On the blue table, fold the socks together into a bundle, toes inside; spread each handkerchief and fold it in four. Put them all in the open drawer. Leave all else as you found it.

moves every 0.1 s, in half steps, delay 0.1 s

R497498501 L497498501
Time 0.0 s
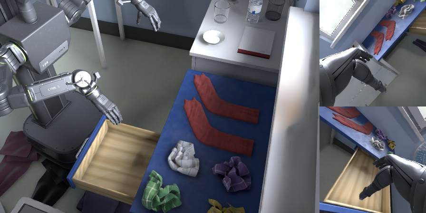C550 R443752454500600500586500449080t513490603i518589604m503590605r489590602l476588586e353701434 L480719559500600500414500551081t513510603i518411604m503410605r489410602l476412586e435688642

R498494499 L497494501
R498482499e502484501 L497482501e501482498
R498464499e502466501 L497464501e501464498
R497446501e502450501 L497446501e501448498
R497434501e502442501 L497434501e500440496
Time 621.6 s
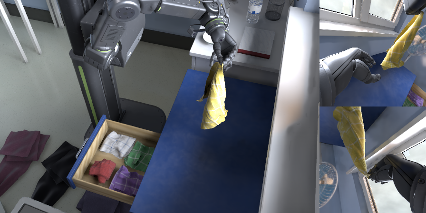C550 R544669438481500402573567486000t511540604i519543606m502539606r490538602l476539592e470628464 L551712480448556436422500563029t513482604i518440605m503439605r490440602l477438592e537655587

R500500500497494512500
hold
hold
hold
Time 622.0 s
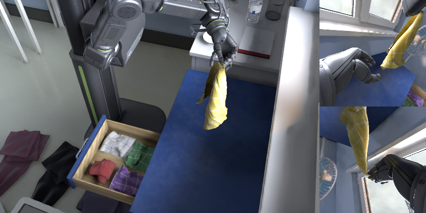C550 R545669438485496401566574487000t511540604i519543606m502539606r490538602l476539592e470628465 L551712480448556436422500563029t513482604i518440605m503439605r490440602l477438592e537655587

hold
hold
hold
hold
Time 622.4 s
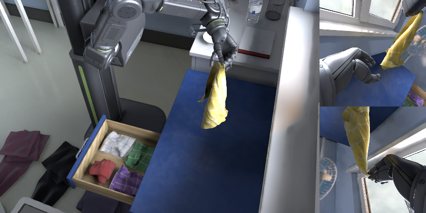C550 R545669438485496401566574487000t511540604i519543606m502539606r490538602l476539592e470628465 L551712480448556436422500563029t513482604i518440605m503439605r490440602l477438592e537655587

hold
hold
hold
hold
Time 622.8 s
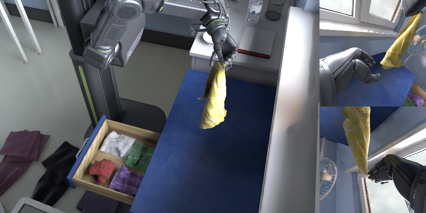C550 R545669438485496401566574487000t511540604i519543606m502539606r490538602l476539592e470628465 L551712480448556436422500563029t513482604i518440605m503439605r490440602l477438592e537655587

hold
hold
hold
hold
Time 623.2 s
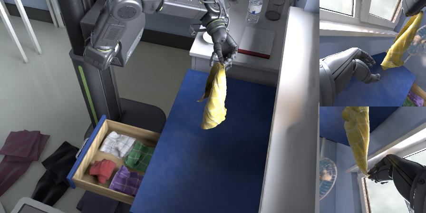C550 R545669438485496401566574487000t511540604i519543606m502539606r490538602l476539592e470628465 L551712480448556436422500563029t513482604i518440605m503439605r490440602l477438592e537655587

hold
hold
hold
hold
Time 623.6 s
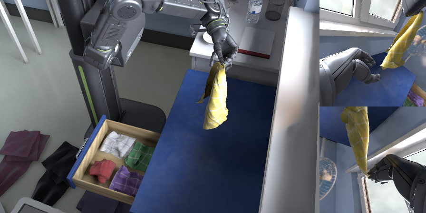C550 R545669438485496401566574487000t511540604i519543606m502539606r490538602l476539592e470628465 L551712480448556436422500563029t513482604i518440605m503439605r490440602l477438592e537655587

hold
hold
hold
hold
